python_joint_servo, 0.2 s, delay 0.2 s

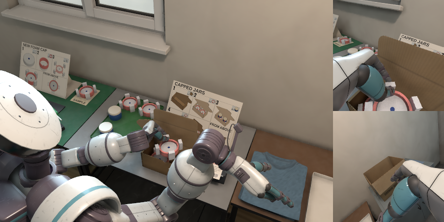R joints 48 -4 20 135 115 100 -107, 513 -535 531, 65 -50 -58, -61 -79 0, 83, tips 21 -14 152, 22 125 154, 8 54 93. L joints 37 23 -44 118 -15 -95 115, 676 71 212, 57 -31 -76, -50 -86 -2, 3, tips 22 -40 153, 24 -72 155, 9 -55 83. Torso joints 542. Base. Camera -129 -640 1376, 56 48 -68, 63 -77 -2
right.servo_j([0.836, -0.064, 0.344, 2.354, 2.002, 1.738, -1.867])
right.gripper.move(0.083)
right.move_thumb(0.021, -0.014, 0.152)
right.move_index(0.022, 0.125, 0.154)
right.move_middle(0.008, 0.054, 0.093)
left.servo_j([0.644, 0.408, -0.776, 2.057, -0.256, -1.650, 2.012])
left.gripper.move(0.003)
left.move_thumb(0.022, -0.040, 0.153)
left.move_index(0.024, -0.072, 0.155)
left.move_middle(0.009, -0.055, 0.083)
torso.move(0.542)
base.move(0.000, 0.000, 0.000)

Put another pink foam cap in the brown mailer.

right.servo_j([0.835, -0.064, 0.343, 2.355, 2.003, 1.738, -1.868])
right.gripper.move(0.084)
right.move_index(0.022, 0.130, 0.153)
left.servo_j([0.683, 0.299, -0.810, 1.937, -0.334, -1.691, 2.059])
left.gripper.move(0.000)
left.move_thumb(0.023, -0.045, 0.152)
left.move_index(0.024, -0.068, 0.154)
